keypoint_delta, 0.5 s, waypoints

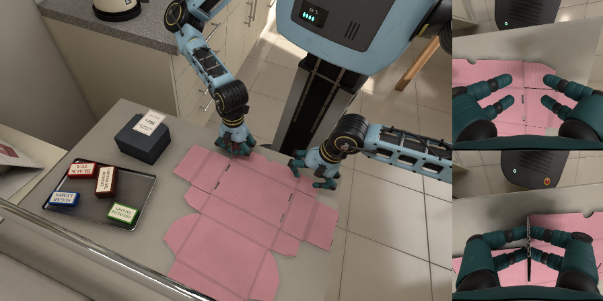R 67 652 463, 14 99 -7, 88 -15 -45, 0, tips 19 -5 107, 19 7 108, -19 7 108, -19 -6 107. L 267 625 361, -10 99 7, 87 13 -47, 40, tips 19 28 112, 19 -28 112, -19 -28 112, -19 28 112. Base. Camera 666, 4 81 58, 100 -5 0

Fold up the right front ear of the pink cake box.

R523501549498499498493499490t500512490i500483484m500483484r500515485 L534493478463503521472478541t500500500i500499501m500500500r500501500 B500500500
